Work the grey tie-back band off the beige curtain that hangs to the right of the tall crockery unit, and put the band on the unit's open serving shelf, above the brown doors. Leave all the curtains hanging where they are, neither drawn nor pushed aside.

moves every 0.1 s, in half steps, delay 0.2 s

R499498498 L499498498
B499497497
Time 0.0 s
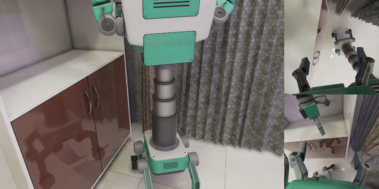C525 R519536623415550518539537584116e644479610 L466553617500600500599500514116e439448554

B496489491
B492478482
B488466472
B484456463
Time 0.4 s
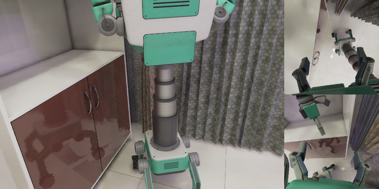C525 R521536622416550519541537584116e646479608 L468553617501600500599499513116e441448554

B480448456
B477443451
B476440447
B475438445
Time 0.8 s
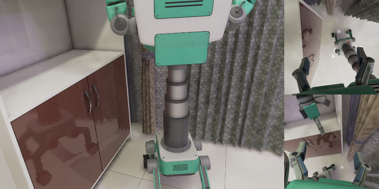C525 R557536617418549530551537578116e680480584 L504553618500600500600500499116e470448560

B475438445
B475439447
B477443450
B479448455
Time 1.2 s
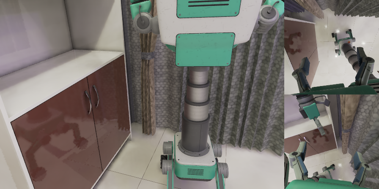C525 R596536604424549542563537569116e711479553 L544553614500600500599500484116e499448562

B483456461
B487465469
B491476478
L487500503 B495487488
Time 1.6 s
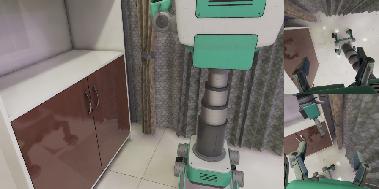C525 R624536590429549551570537561116e731479528 L574552606499600500596501472116e522448560

R486498501
hold
hold
hold
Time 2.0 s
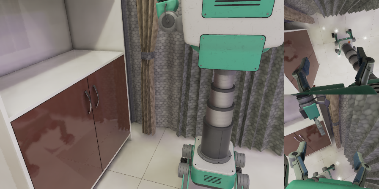C525 R627536587431550552571537559116e733479524 L577553605500600500595500470116e524448559

hold
hold
hold
hold
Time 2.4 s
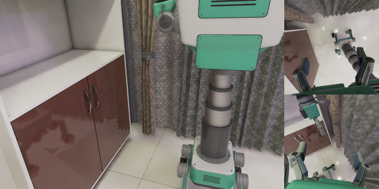C525 R627536587431550552571537559116e735479522 L577553605500600500595500470116e526448559

hold
hold
B500500500
L498498499498498499500
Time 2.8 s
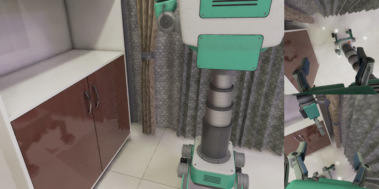C525 R628536587431550552571537559116e735479522 L577553605500600500596500470116e526448559

L499502502497496495500e500504510
L498506506490490490500e497506516
L494512511487484484500e492508522
L492514519485478478500e488510528
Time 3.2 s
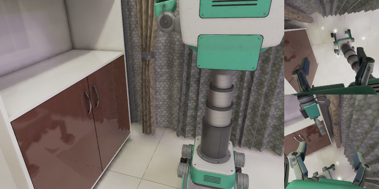C525 R628536587431550552571537559116e735479522 L577553605502600498596497472116e526448560

L490516528483472473500e484512536
L486520540484466469500e482516542
L480524553485460468500e479520542
L469526567489456466500e478524544
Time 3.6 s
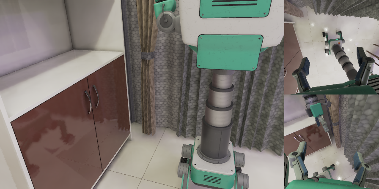C525 R627536587431550552571537559116e735479522 L576557611524596487597476495116e522451567

L453530581495450468500e474526546
L435536591500444472500e474528546
L413542597502440478500e474530546
L390548596507438485500e473532543
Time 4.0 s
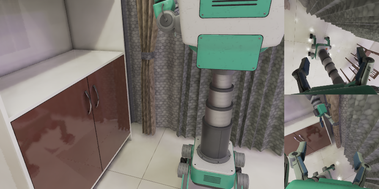C525 R627536587431550552571537559116e735479522 L566564628549587495584455529116e517456576

L368552589509436492500e473532540
L352556576510438500500e473532537
L342556560509440507500e475530534
L338554542508444512500e479530529
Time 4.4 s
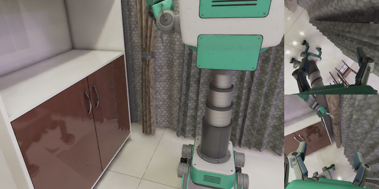C525 R627536587431550552571537559116e735479522 L540576647551583522560447560116e510463584

L343548523506450515500e480526525
L357540509505456517500e483524522
L376530498502464517500e488518518
L401522492500472516500e492516514
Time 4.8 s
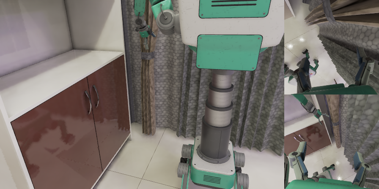C525 R627536588431550552571537559116e735479522 L511586653534585539542448575116e506467588

L431512491501480511500e495512509
L459504493501488508500
L484498495
hold
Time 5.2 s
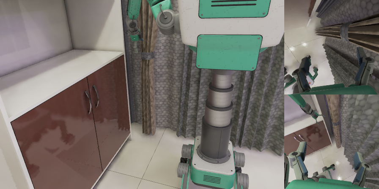C525 R627536588431550552571537559116e735479522 L491591653519587545532451581116e504470591

R502498497 L504496498
hold
hold
hold
L502494497
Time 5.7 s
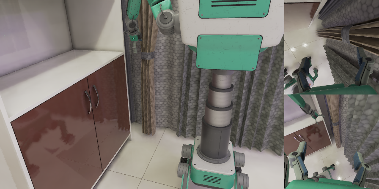C525 R627536587431550552571537559116e735479521 L490591652517588545532452582116e504470591

L504492495
hold
hold
hold
E498497
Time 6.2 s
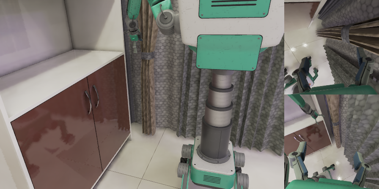C525 R627536587431550552571537559116e735479521 L491591652517588545532452582116e504470590

E489479
E475451
E463426
E459418
E467435
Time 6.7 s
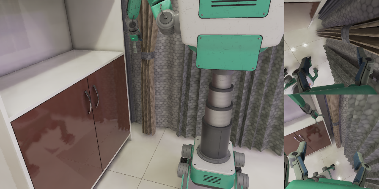C525 R627536587431550552571537559116e735479521 L491591652517588545532452582116e504470590

hold
hold
hold
hold
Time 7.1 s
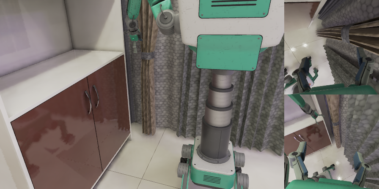C525 R627536587431550552571537559116e735479521 L491591652517588545532452582116e504470590

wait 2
L504496505500500500460
L517492536501498498460
L533490571501498498460
L541488589
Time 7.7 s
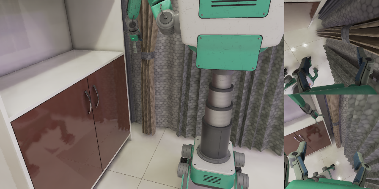C525 R627536587431550552571537559116e735479521 L491591653517588545531452582116e506471592

L540488587e570532552
L528490558502500501460
L513492527502500501461
L502494505
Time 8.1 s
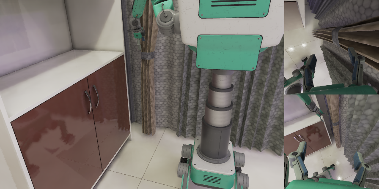C525 R627536588431550552571537559116e735479522 L499589671518588545531452582076e519476601

hold
hold
hold
hold
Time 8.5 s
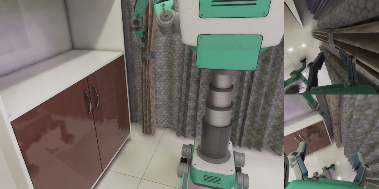C525 R627536587431550552571537559116e735479522 L499589673517588545531452582036e519476602

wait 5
L503498508
L503500520500502500500
L507504526
L507506526
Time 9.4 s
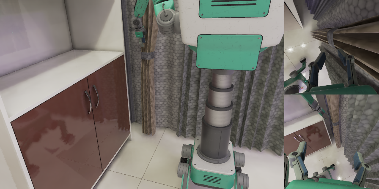C525 R627536587431550552571537559116e735479522 L499589675517587545531451582037e520478603

L509514530
L515524532
L514540530
L509552523e496548529
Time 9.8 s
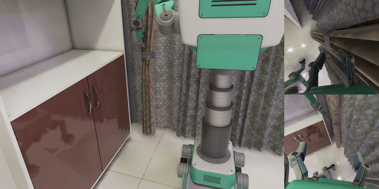C525 R627536587431550552571537559116e735479522 L501592681518588545531452582037e522483608

L504558513e490550528
L503558508e487550525
L504554509e488548523
L507548513e493546521
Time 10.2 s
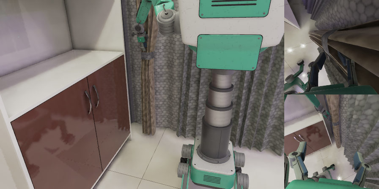C525 R627536588431550552571537559116e735479522 L502602686518588545532452582037e521491612

L507538513e497542519
L507530508502500501500e499536515
L504520502e499526511
L503512499
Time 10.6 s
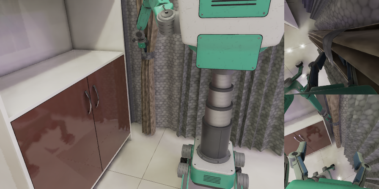C525 R627536588431550552571537559116e735479522 L503613689518588545531452582037e518499616

hold
L501498498
hold
L502496496500500500464
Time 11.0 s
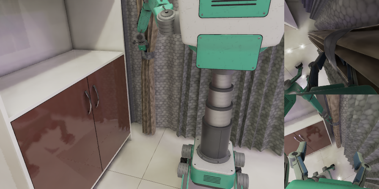C525 R627536587431550552571537559116e735479522 L504617690518587545531451582036e518503617

hold
hold
hold
hold
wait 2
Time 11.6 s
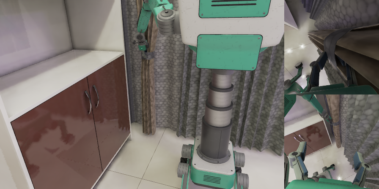C525 R627536587431550552571537559116e735479522 L504617689518587545531451582004e518503617

hold
hold
hold
hold
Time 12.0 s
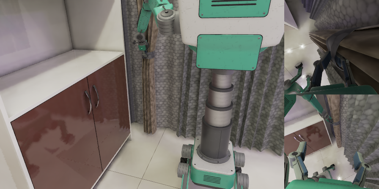C525 R627536587431550552571537559116e735479522 L504617690518587545531451582003e518503617

R502504496e498506504 L501500498e504510502
R502512496e498514504 L501510498e504520502
R501522498e497524501 L502520496e504530502
R501528498e497530501 L502528496e505536503
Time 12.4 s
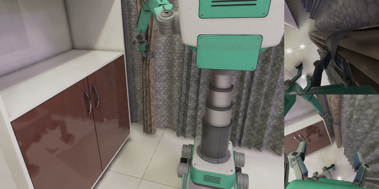C525 R627537587431550552571537559116e735480522 L504618690518587545531451582003e518503617

R502536496e498538504 L500534496e505544503
R500544496e503548508 L501540498e503550504
R502552496e504558513 L501550498e500558504
R501550498e503554511 L501548498e500556504
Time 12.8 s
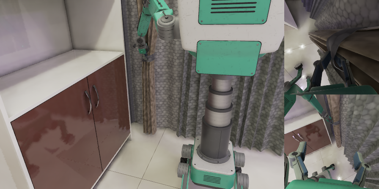C525 R627545587431550552571537559116e736489522 L504626689518587545531451582003e517512617

R501542498e500544504 L502542496e503550504
R500538496e497540501 L500536496e505546503
R502538496e497540501 L500536496e505548503
R502542496e498544504 L501540498e505550503
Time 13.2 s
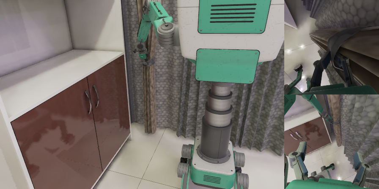C525 R627554588431550552571537559116e736497523 L504636689518587545531451582003e517520618

R501542498e500546504 L501542498e504550505
R501540498e498542504 L501538498e504548502
R501538498e497538501 L502534496e504544502
R500540496e498542504 L502538496e504546502
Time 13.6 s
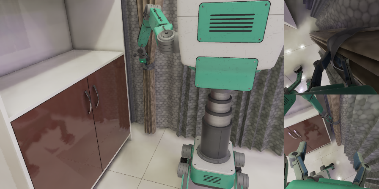C525 R627564588431550552571537559116e736506523 L504645690518587545532451582003e517529618

R502540496e499542502 L501540498e505548503
R501538498e497540501 L501538498e505548503
R501540498e499542502 L501538498e505548503
R500540496e497542501 L500538496e504546502
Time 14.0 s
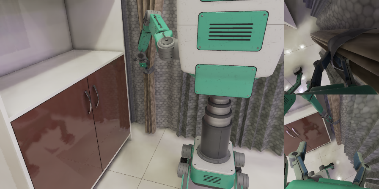C525 R627573588431550552571537559116e736517523 L504655690518587545531451582003e517540618

R502540496e499542502 L501540498e504548502
R501538498e497540501 L501536498e504546502
R501544498e500546504 L501540498e504550502
R501544498e498546504 L502542496e505550503
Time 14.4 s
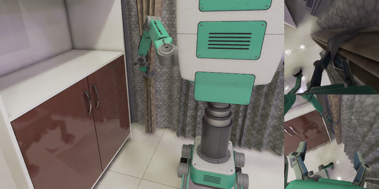C525 R627582587431550552571537559116e736526523 L504663690518587545531451582003e517549618

R502542496e497542501 L501540498e505550503
R502540496e499542502 L501538498e504548502
R500542496e500544504 L501538498e503548504
R501540498e498544504 L501540498e504548502
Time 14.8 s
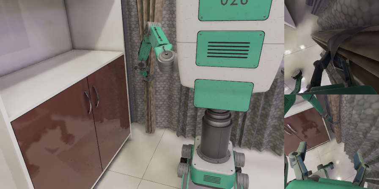C525 R627592587431550552571537559116e736536523 L504673690518587545531451582003e517558618

R501538498e497540501 L501538498e504548502
R501538498e497540501 L500538496e504546502
R501538498e497540501 L500536496e505546503
R501534498e495534497 L501532498e506542501
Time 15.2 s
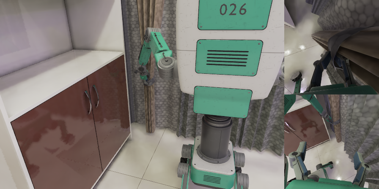C525 R627599587431550552571537559116e736542523 L504681690518587545531451582003e517565618

R502526496e491524491 L501524498e509536500
R500516496e492516494 L501514498e506526501
R499508497e496510500 L501504498e504516502
Le504508502
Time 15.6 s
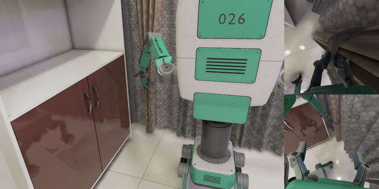C525 R627606587431550552571537559116e735549522 L504688689518587545531451582003e518573617

L501498498
hold
hold
hold
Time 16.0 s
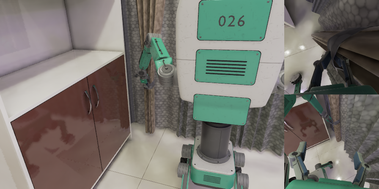C525 R627607587431550552571537559116e735550521 L504688689518587545531451582003e518574617

L496540482500498500500
L493582465500496500500e456552511
L489608456500494500500
R501498498 L491604457500494500500
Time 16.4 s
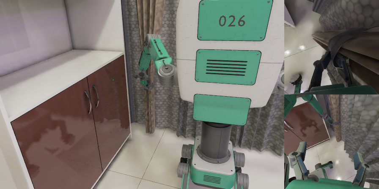C525 R627607587431550552571537559116e735551522 L503694687517588545531452582003e516575618

L491604457497494501500e469580508
L491602457499494502500e499586515
L493602458500494500500
L492602455500494500500
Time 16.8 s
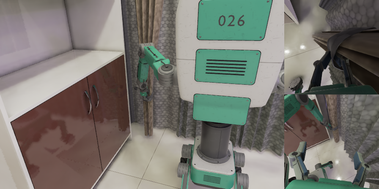C525 R627607587431550552571537559116e735551522 L501719678515588545527452584003e506594620

L491602457499494502500
L491600457499494502500
L491600457500494500500
L493602458500494500500
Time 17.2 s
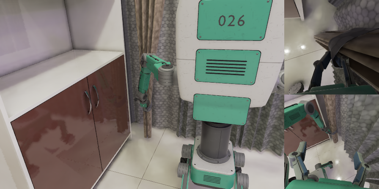C525 R627607587431550552571537559116e735551522 L499742669512588545523453585003e510614621

L493602458499494502500
L490600459499494502500
L489598456500494500500
L489596451498494499500
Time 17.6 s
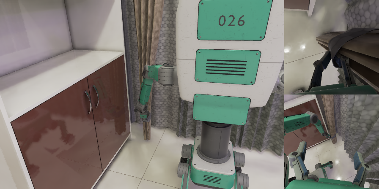C525 R627607587431550552571537559116e735551522 L497761662510589545520454586003e511630619

L489588444
L488578437499498502500
L487572430497500501500
L486566427
